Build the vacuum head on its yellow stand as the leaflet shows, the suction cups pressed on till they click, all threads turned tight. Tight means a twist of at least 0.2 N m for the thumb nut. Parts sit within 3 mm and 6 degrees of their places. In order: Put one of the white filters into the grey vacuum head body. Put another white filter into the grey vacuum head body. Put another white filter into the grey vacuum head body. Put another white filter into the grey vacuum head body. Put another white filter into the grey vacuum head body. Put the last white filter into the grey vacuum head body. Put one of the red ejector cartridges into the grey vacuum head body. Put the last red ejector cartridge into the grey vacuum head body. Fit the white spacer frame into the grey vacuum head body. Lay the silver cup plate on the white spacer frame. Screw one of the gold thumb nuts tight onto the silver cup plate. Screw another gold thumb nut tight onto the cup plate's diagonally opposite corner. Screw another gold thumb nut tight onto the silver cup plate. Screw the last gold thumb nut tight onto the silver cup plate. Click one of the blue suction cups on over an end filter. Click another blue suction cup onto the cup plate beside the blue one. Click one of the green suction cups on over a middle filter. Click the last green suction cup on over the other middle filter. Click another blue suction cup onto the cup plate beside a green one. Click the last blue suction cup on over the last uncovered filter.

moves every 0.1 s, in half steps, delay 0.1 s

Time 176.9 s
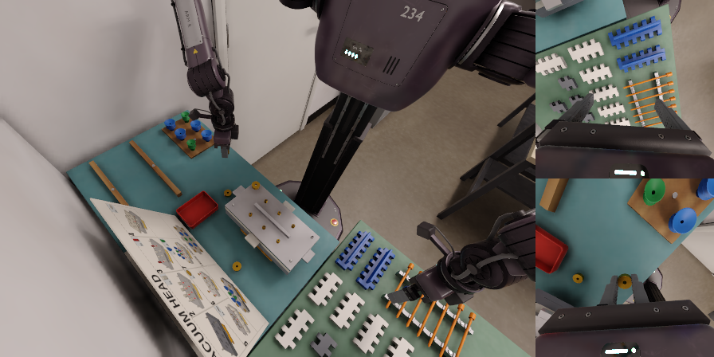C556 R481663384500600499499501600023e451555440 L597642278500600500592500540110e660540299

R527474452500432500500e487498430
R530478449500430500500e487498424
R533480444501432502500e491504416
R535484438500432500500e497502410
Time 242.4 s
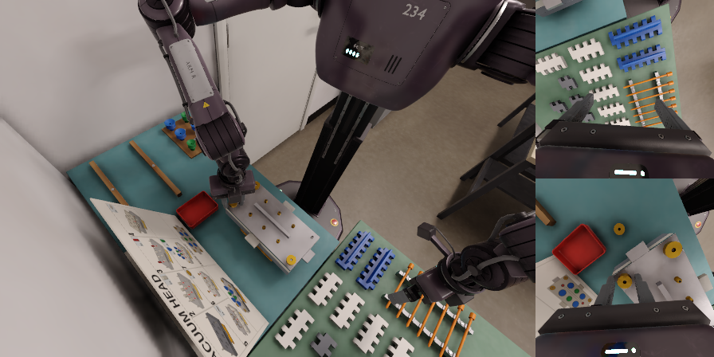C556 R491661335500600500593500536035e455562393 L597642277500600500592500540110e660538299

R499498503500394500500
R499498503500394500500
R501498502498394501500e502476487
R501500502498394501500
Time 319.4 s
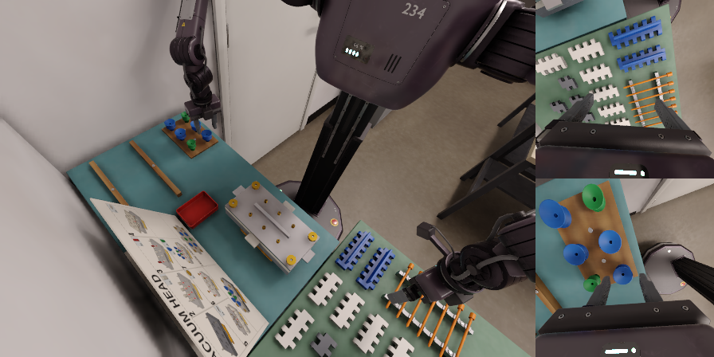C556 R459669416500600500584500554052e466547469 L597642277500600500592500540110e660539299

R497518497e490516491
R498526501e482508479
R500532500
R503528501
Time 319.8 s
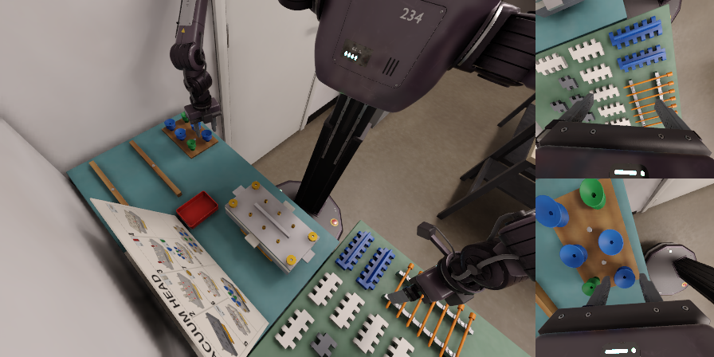C556 R458674416500600500584500554052e464549467 L597642277500600500592500540110e660540299

R502516499
R503506501
hold
hold
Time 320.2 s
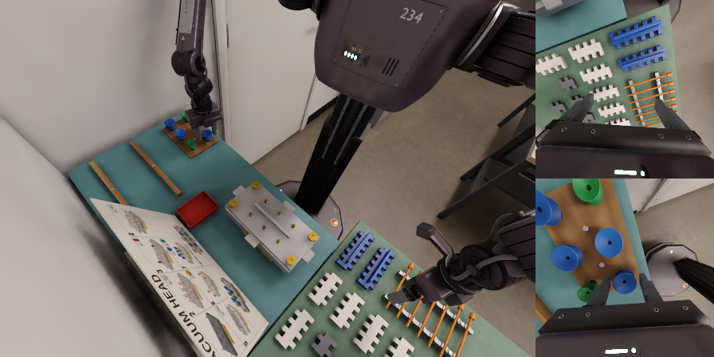C556 R458677415500600500584500554052e461550464 L597642277500600500592500540110e660540299

R501498502498500501460
R500498500498500501460
R503498501500500500460
hold
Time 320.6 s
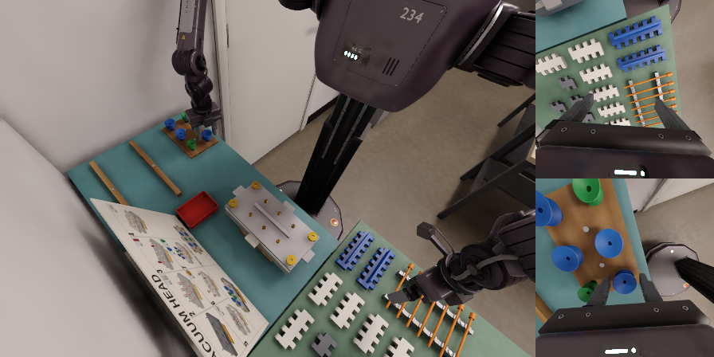C556 R458677415500600499584500554052e462550464 L597642277500600500592500540110e660540299

hold
R501500502500500500461
R501498502
R501486502
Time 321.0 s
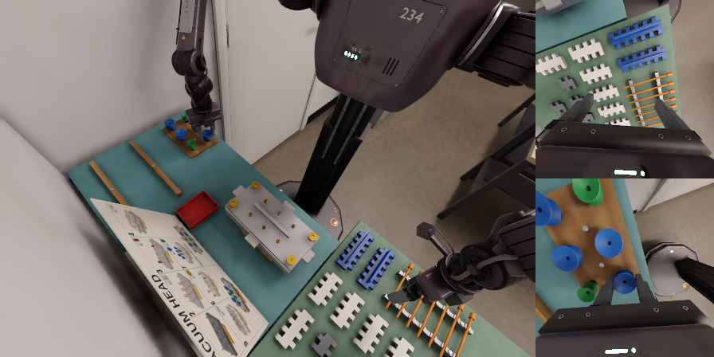C556 R458677415500600500584500554038e462550464 L597642277500600500592500540110e660540299

R504470499
R510448486
R520432472
R533436450
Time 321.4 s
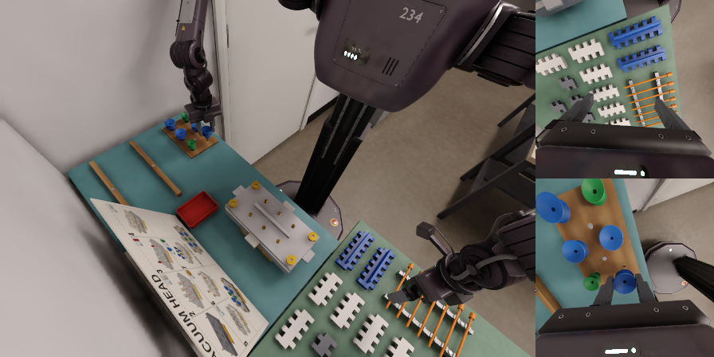C556 R459669413500600499584500554038e464548468 L597642277500600500592500540110e660540299

R546452428
R554468415
R555480410
R555484410
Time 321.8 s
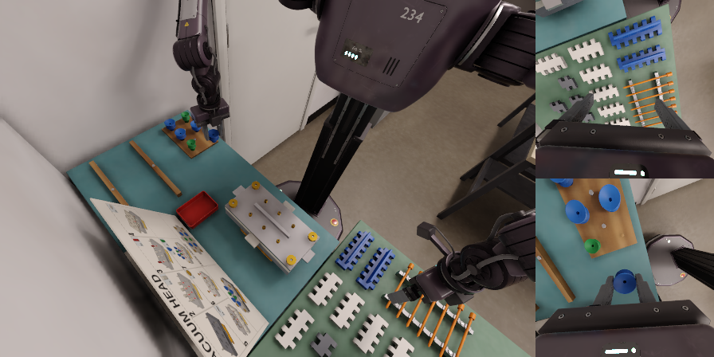C556 R469659397500600500584500554038e460550462 L597642277500600500592500540110e660540299

R557484411
R558484413
R558486413e472514376
R557486411e483510370
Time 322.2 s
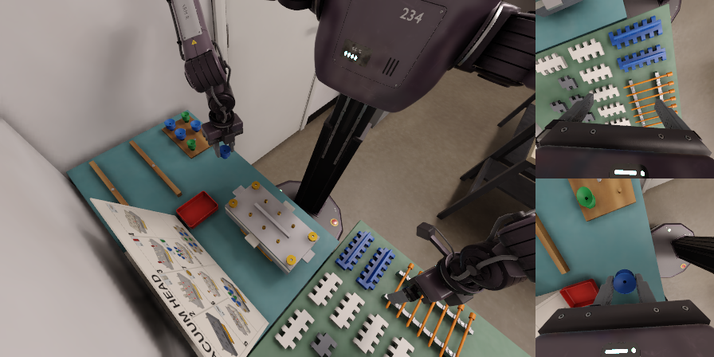C556 R482656377500600500584500554038e450554440 L597642277500600500592500540110e660540299

R555484410e494506372
R557484409
R555484412
R558484413
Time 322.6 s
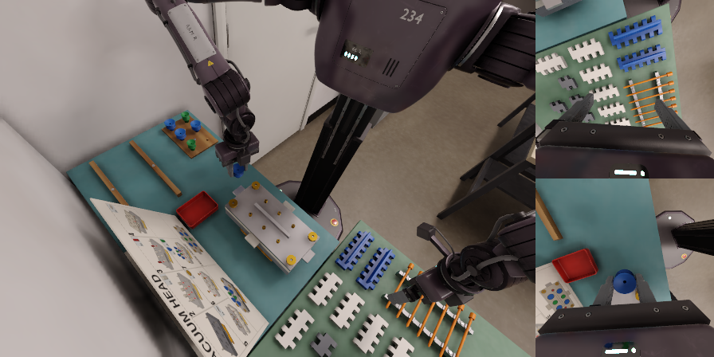C556 R494653357500600500584500554038e449556412 L597642277500600500592500540110e660540299

R558484413e535488385
R555486412e543480389
R553484411e548486402
R556484414e557478405
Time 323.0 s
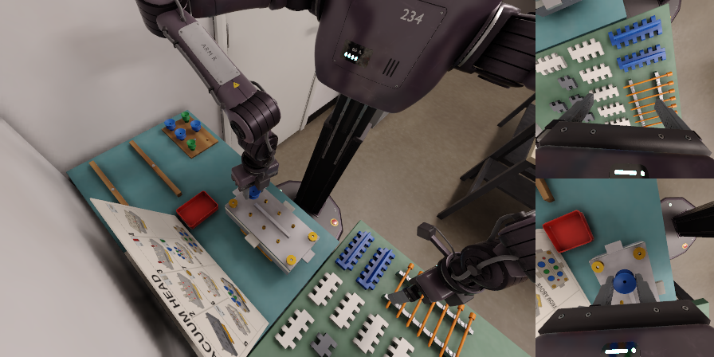C556 R508650334500600500584500554038e459554382 L597642277500600500592500540110e660540299

R554484415e562474412
R549486418
R546488426
R540494439
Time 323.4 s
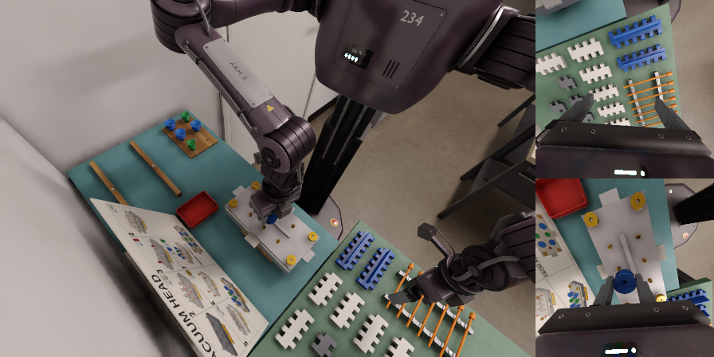C556 R518647318500600500584500554038e469551369 L598642277500600500592500540110e661541300

R530504453
R516514475
R507520491
R502518499
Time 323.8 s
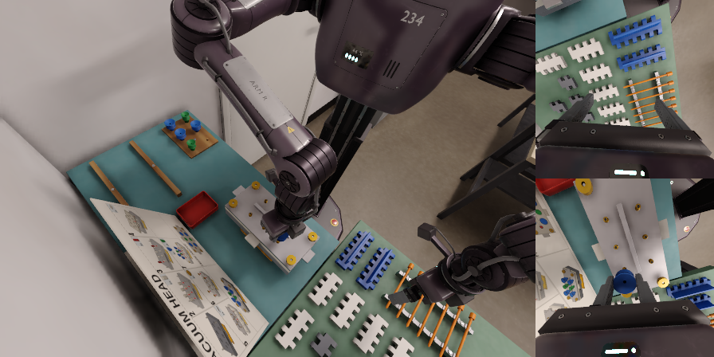C556 R524649309500600500584500554038e478553361 L597642277500600500592500540110e660541299

R499514503
hold
R499502503
hold
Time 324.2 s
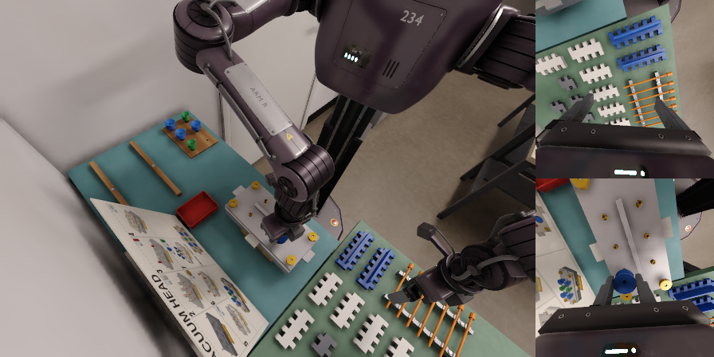C556 R524652308500600500584500554038e479554360 L597642277500600500592500540110e660541300

hold
R499498504
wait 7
R498498505
hold
hold
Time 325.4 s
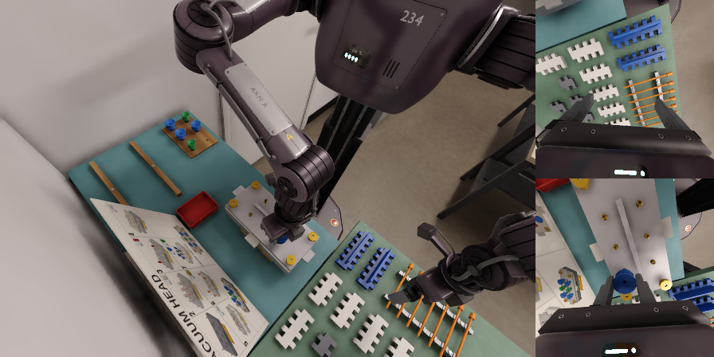C556 R523652308500600500584500554038e478554360 L597642277500600500592500540110e660541300

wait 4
R499500504
R499504504
R499508504
R501508502
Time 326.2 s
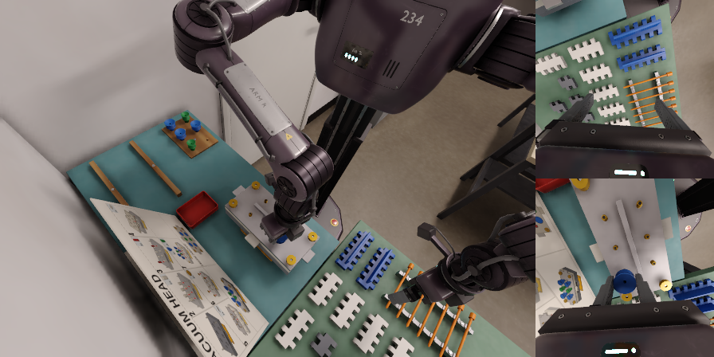C556 R523652309500600500584500554038e478555360 L597642277500600500592500540110e660541300

R499508503
R499508503
R499506503
R499506503
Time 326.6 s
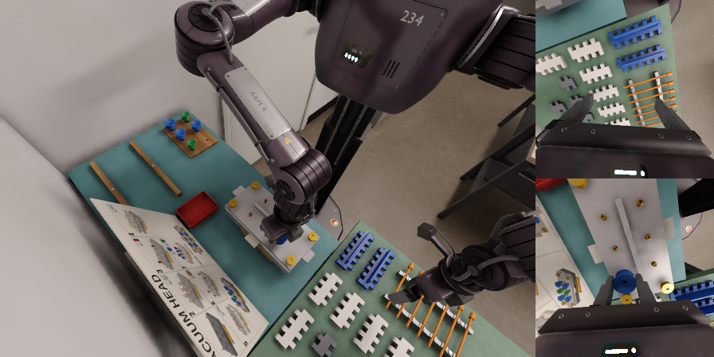C556 R523654309500600500584500554038e479556360 L597642277500600500592500540110e660541300

R499508504
R501508504
hold
hold
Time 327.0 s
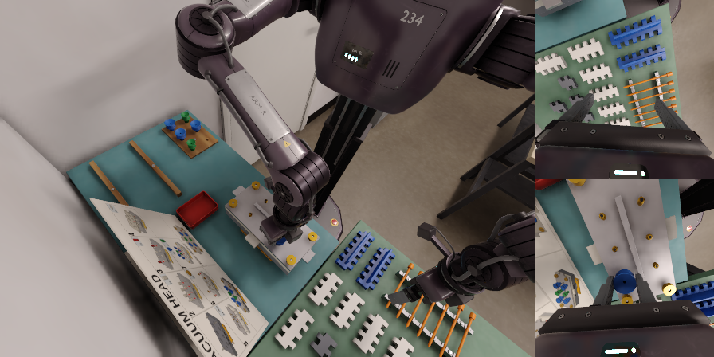C556 R523656309500600500584500554038e479557360 L597642277500600500592500540110e660541300

R499500503
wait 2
R499502504
R499506504
R499508504
R499512504
hold
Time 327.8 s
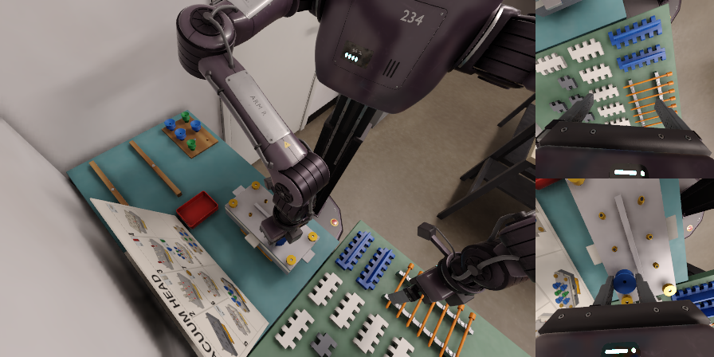C556 R523656308500600499584500554038e479557360 L597642277500600500592500540110e660541299

hold
R499506504
R499500504
R499496504
R501494504
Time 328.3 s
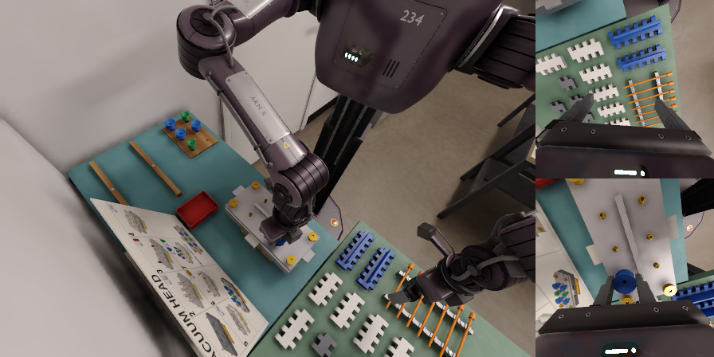C556 R523656308500600500584500554038e479557360 L597642277500600500592500540110e660541299

hold
hold
R499498504
hold
hold
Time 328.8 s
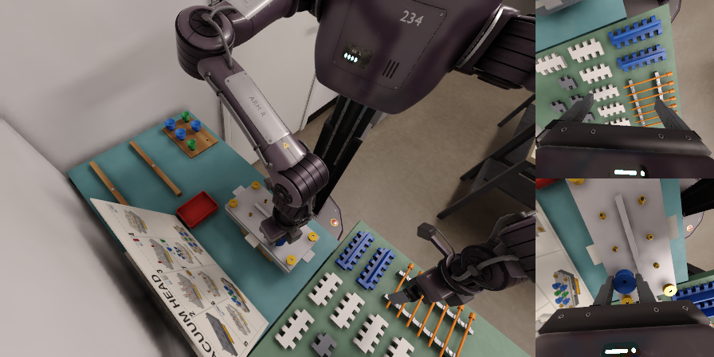C556 R523656308500600500584500554038e479557360 L597642277500600500592500540110e661541300

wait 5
R499498503500500500510
hold
hold
hold
hold
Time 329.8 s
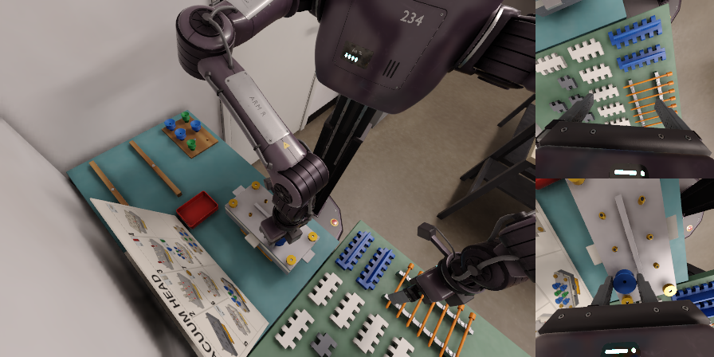C556 R523656308500600500584500554048e479557360 L597642277500600500592500540110e661541300

hold
R499496504
R501484504
R498468507500500500504
R487452517
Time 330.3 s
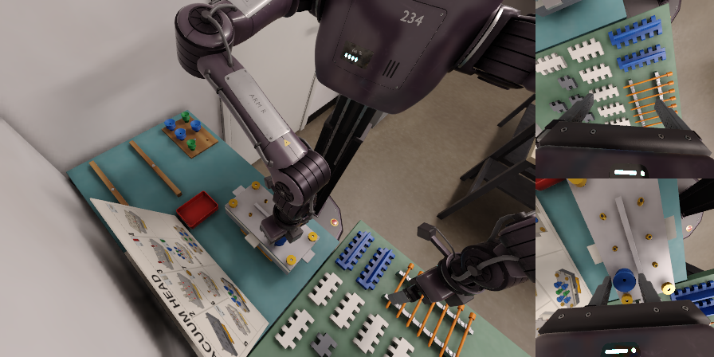C556 R523653309500600500584500554048e478556361 L597642277500600500592500540110e660541300

R472450534e469458520
R455472557e453456536
R440498575e441478553
R434510581
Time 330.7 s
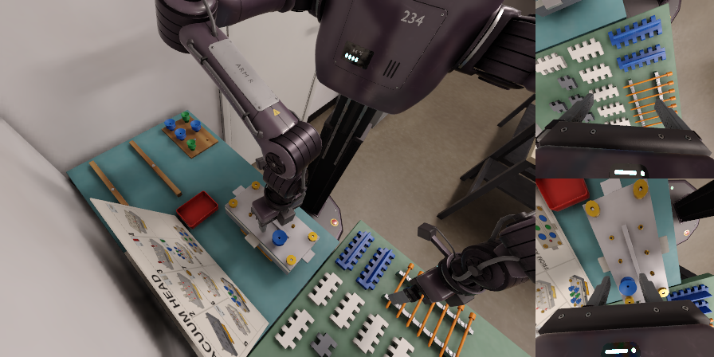C556 R516647318500600500584500554052e471549366 L597642277500600500592500540110e660541300

R434512581
R436512581
R436512581
R435510579
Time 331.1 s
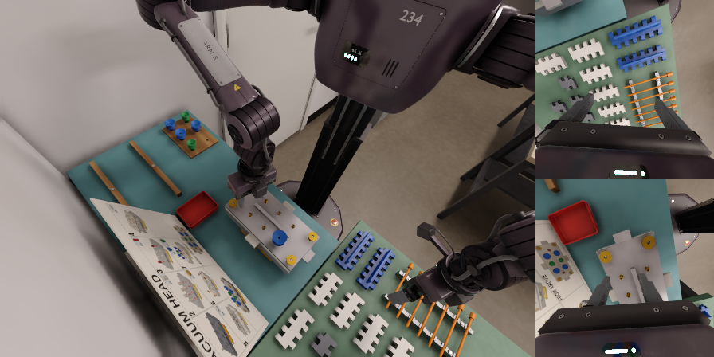C556 R500650337500600500584500554052e455549387 L597642277500600500592500540110e661541300

R433510579
R433512579
R436514581
R435512579
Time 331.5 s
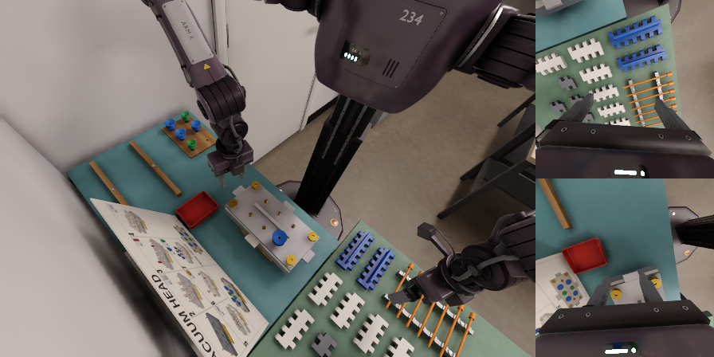C556 R487652352500600500584500554052e450549404 L597642277500600500592500540110e661541300

R436512581
R435510579
R436512581
R437512578
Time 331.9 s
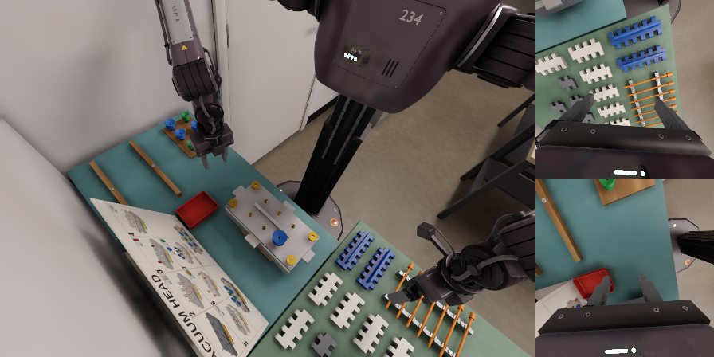C556 R472655369500600500584500554052e448550427 L597642277500600500592500540110e660541299

R435512579
R435512579
R437512578
R437510578
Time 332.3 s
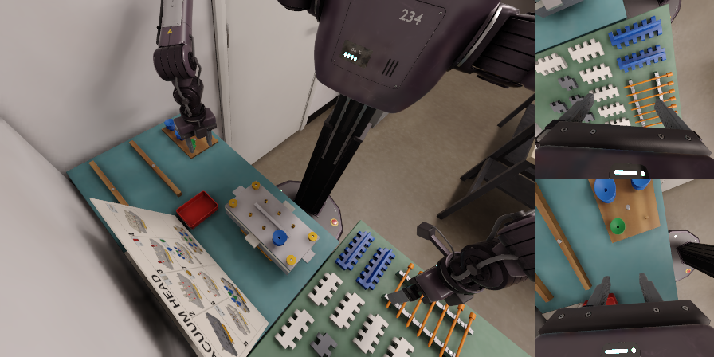C556 R456658388500600500584500554052e455551453 L597642277500600500592500540110e660541299

R435510579
R437512578
R438512576e529504539
R442512570e522504530
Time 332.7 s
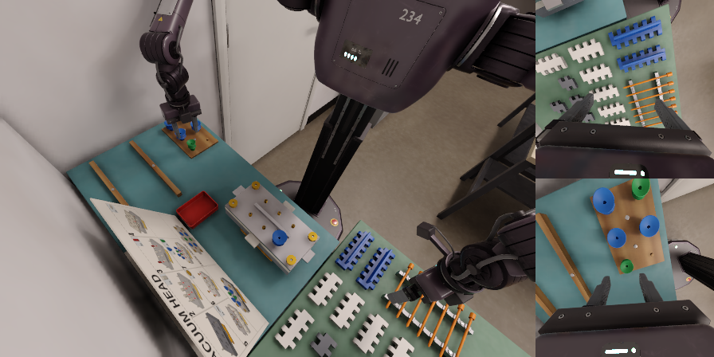C556 R442661405500600500584500554052e462551465 L597642277500600500592500540110e660541299

R453516559e515504518
R468526541e501500502
R481530524e489496487
R493524511
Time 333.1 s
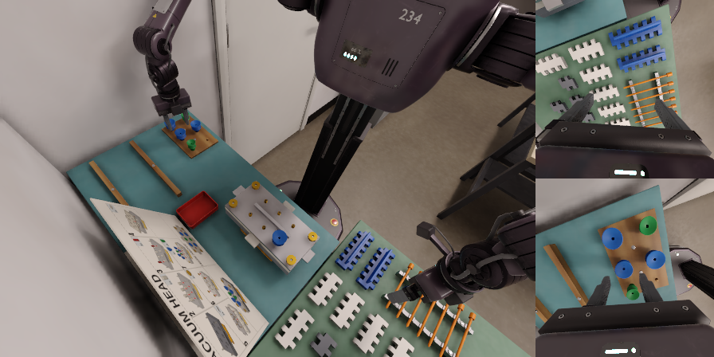C556 R434666414501600500584500554052e464552467 L597642278500600500592500540110e660541299

R501516502
hold
R503500501
hold
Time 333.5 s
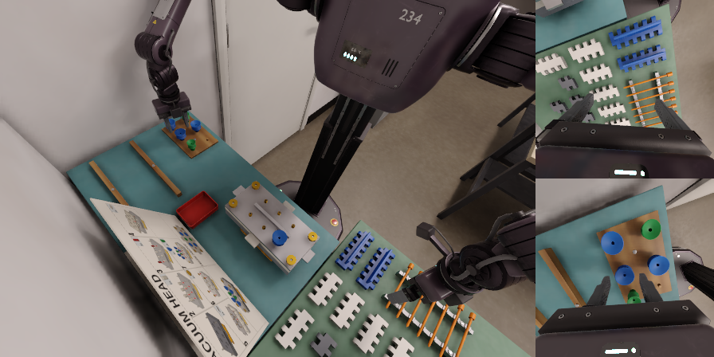C556 R433669415500600500584500554052e462551465 L597642277500600500592500540110e660541299

hold
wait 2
R504498499
R506498498
hold
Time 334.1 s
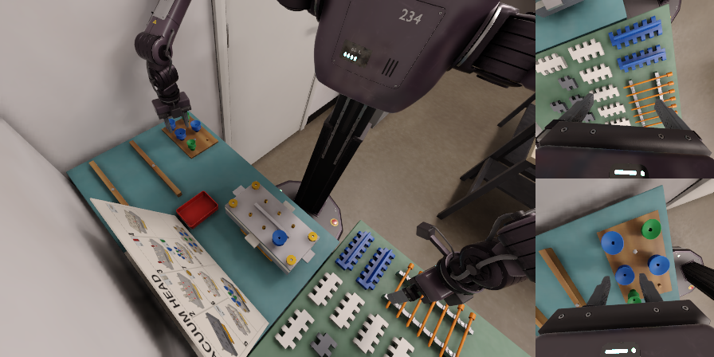C556 R433669415500600500584500554052e462551465 L597642277500600500592500540110e660541299

hold
hold
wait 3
R502508499
R500520500
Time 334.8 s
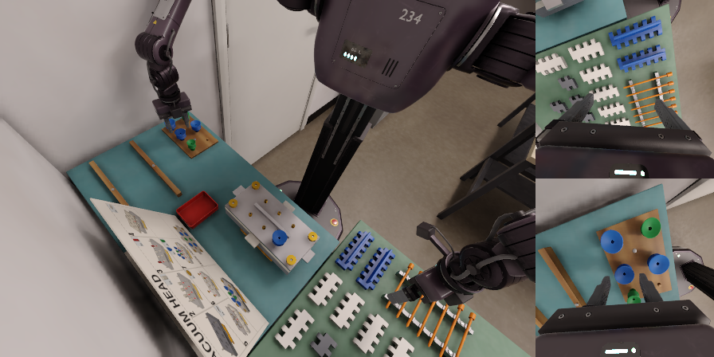C556 R434669415500600500584500554052e462551465 L597642277500600500592500540110e660541299

R500528500
R502532499
R503526501
R503516501
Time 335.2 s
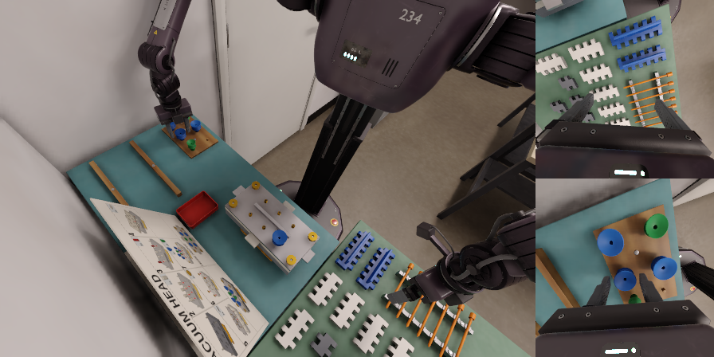C556 R434676414500600500584500554052e459552460 L597642277500600500592500540110e660541299

hold
R503500501
R503498501500500500460
R503498501500500500460
R503498501500500500460
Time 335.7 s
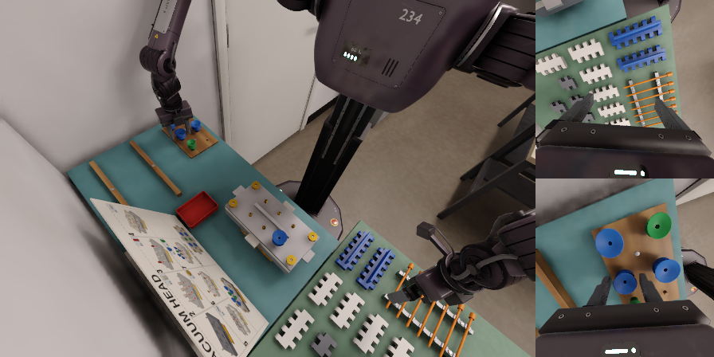C556 R434677415500600500584500554052e458552459 L597642277500600500592500540110e660541299

hold
hold
R501498502500500500460
R500496500
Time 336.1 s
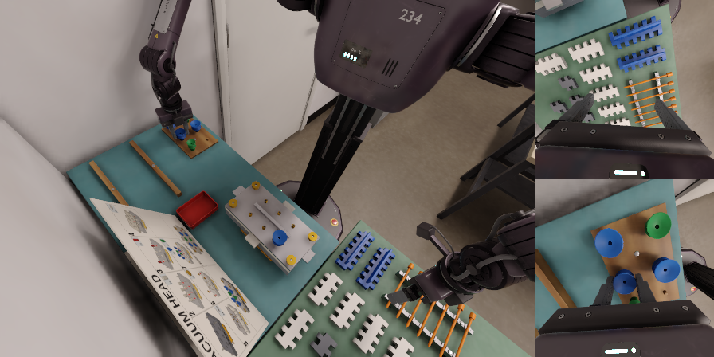C556 R434677415500600500584500554038e458552459 L597642277500600500592500540110e660541299

R502484499
R504468499
R512444491
R525428482
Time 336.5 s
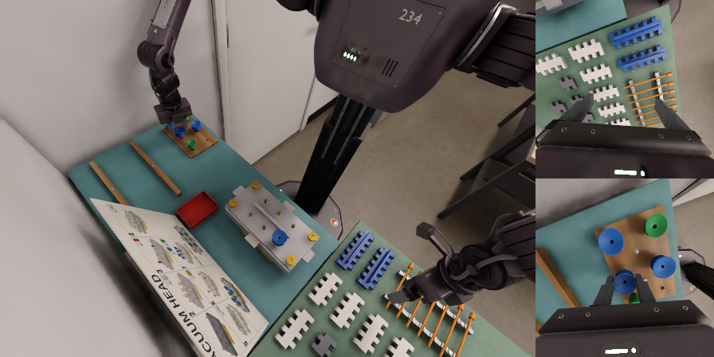C556 R434672414500600500584500554037e460551461 L597642277500600500592500540110e660541299

R544430463
R563442445
R573460431
R578476427500498500500
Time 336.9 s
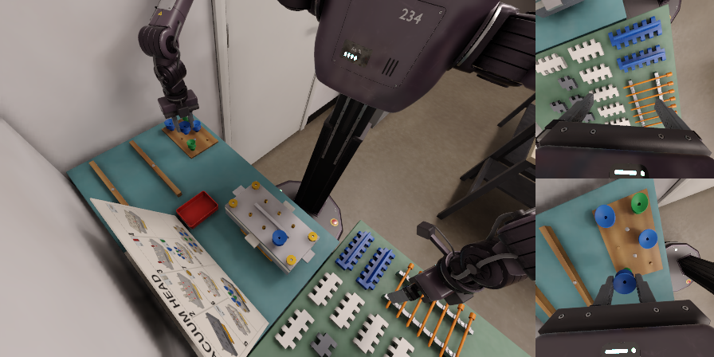C556 R444658405500600500584500554037e463551466 L597642278500600500592500540110e660541299

R580484427
R580488428
R580488428
R580488428
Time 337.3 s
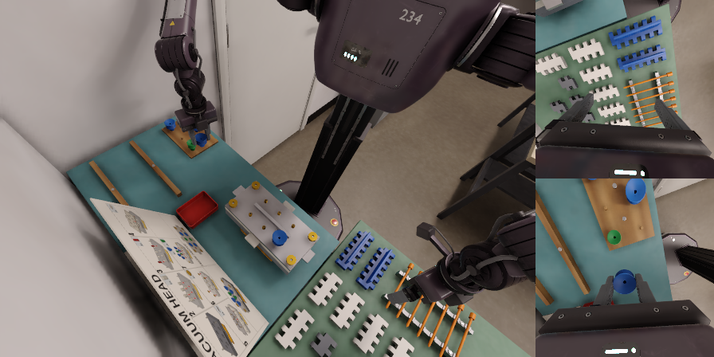C556 R464655386500600500584500554037e454551451 L597642277500600500592500540110e660541299

R580488428
R580488428
R580488428
R580488428e490508378
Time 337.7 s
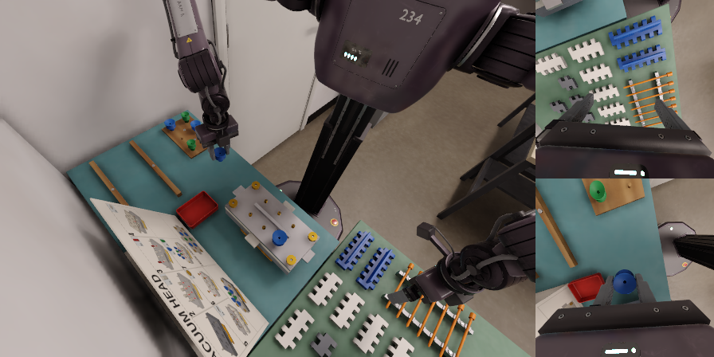C556 R479653372500600500584500554038e449553435 L597642277500600500592500540110e660541299

R580488428e499504375
R578488427e510506380
R578488427e524508379
R579488429e533496380
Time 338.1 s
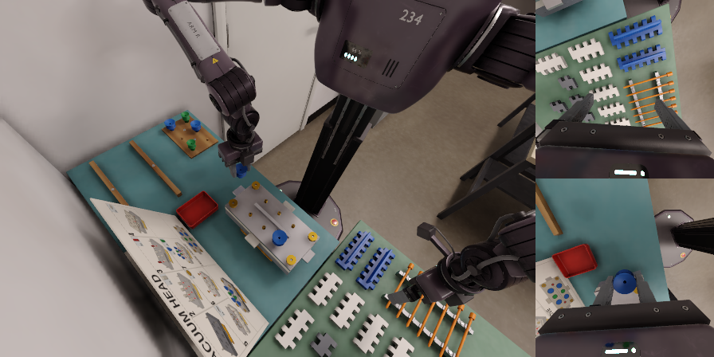C556 R496650355500600500584500554038e449554409 L597642277500600500592500540110e660541299

R580488428e541482383
R579488429e554486389
R579488429e561482397
R579488429e568482405
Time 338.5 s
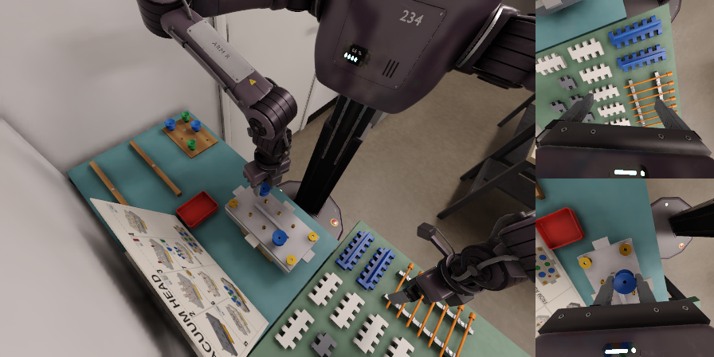C556 R514648339500600500584500554038e458552383 L597642277500600500592500540110e660541300

R574488433
R567490439
R555498452
R542506464
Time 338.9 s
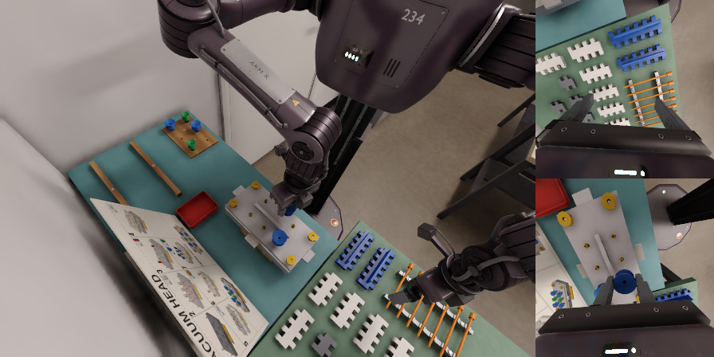C556 R530646324500600500584500554038e472550365 L598642277500600500592500540110e660540299

R524514479
R510518492
R502518499
R501514502
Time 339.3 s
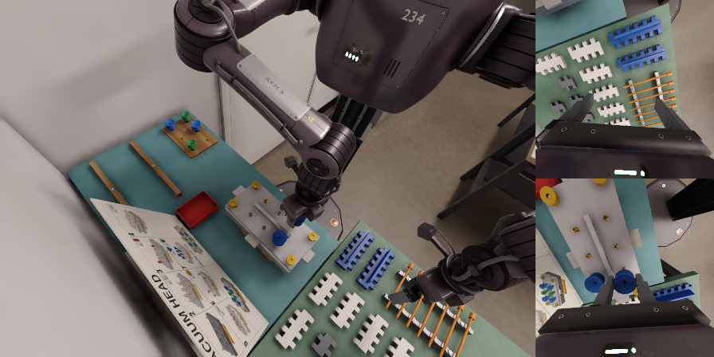C556 R535650320500600500584500554038e479553360 L597642277500600500592500540110e660540299

R499508504
hold
R499500503
hold
hold
